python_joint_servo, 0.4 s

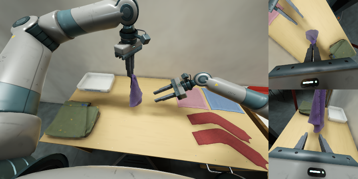R joints 63 57 -71 118 -69 51 -47, 501 -105 1006, -5 80 -60, 100 6 -1, 51. L joints 103 25 -80 109 106 -100 -35, 514 61 1168, 0 0 -100, -84 54 0, 4. Torso joints 750. Base. Head 5 48. Camera 134 6 1473, 66 6 -75, 9 -100 0
right.servo_j([1.092, 0.990, -1.242, 2.059, -1.202, 0.893, -0.819])
right.gripper.move(0.051)
left.servo_j([1.794, 0.431, -1.397, 1.909, 1.853, -1.753, -0.619])
left.gripper.move(0.004)
torso.move(0.750)
base.move(0.000, 0.000, 0.000)
head.move(0.089, 0.838)

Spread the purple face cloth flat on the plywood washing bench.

right.servo_j([0.888, 0.920, -1.084, 1.911, -0.901, 0.831, -1.186])
left.servo_j([1.794, 0.431, -1.396, 1.910, 1.853, -1.753, -0.622])
left.gripper.move(0.001)
